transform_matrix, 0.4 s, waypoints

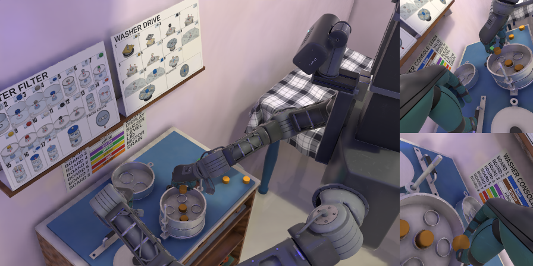R 517 -44 144, 6 -27 -96, 98 20 1, 12, tips 15 28 125, 15 65 125, 6 44 67, -10 41 59. L 603 211 247, 0 0 -100, -29 96 0, 26, tips 15 -26 124, 21 -67 126, 4 -67 125, -13 -68 121. Base. Camera 156 933 1390, 23 -69 -68, -93 -37 7
right matrix: -0.191 0.979 0.064 0.517 0.941 0.202 -0.271 -0.044 -0.278 0.009 -0.961 0.144; gripper: 0.012; thumb: 0.015 0.028 0.125; index: 0.015 0.065 0.125; middle: 0.006 0.044 0.067; ring: -0.010 0.041 0.059
left matrix: -0.957 -0.289 0.003 0.603 -0.289 0.957 0.000 0.211 -0.003 -0.001 -1.000 0.247; gripper: 0.026; thumb: 0.015 -0.026 0.124; index: 0.021 -0.067 0.126; middle: 0.004 -0.067 0.125; ring: -0.013 -0.068 0.121
base: 0.000 0.000 0.000

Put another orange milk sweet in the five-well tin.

right matrix: -0.191 0.979 0.068 0.518 0.942 0.202 -0.268 -0.044 -0.276 0.013 -0.961 0.139; gripper: 0.000; thumb: 0.016 0.035 0.123; index: 0.016 0.058 0.124; middle: 0.006 0.043 0.067
left matrix: -0.956 -0.294 0.004 0.602 -0.294 0.956 -0.003 0.212 -0.003 -0.004 -1.000 0.247; gripper: 0.027; middle: 0.003 -0.068 0.125
base: 0.000 0.000 0.001
